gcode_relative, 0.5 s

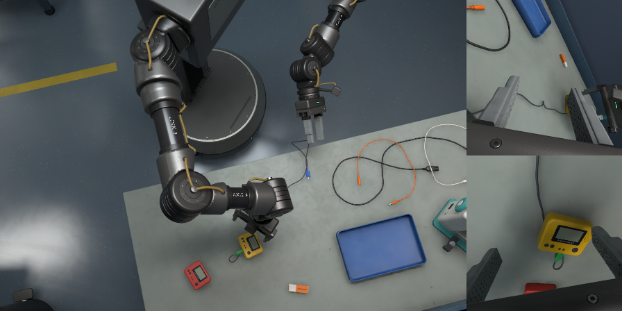R 499 -485 73, -3 -28 -96, 100 -6 -1, 104. L 529 -151 128, 62 -71 -33, -33 -62 72, 56. Camera 495 -575 1436, -12 18 -98, 86 52 0

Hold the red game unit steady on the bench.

T1 G91 G1 X-34.1 Y-115.2 Z4.1 A-1.9 B-0.4 C-14.7 S103.5
T2 G91 G1 X13.9 Y-29.0 Z-29.2 A17.5 B-4.3 C-10.8 S55.8
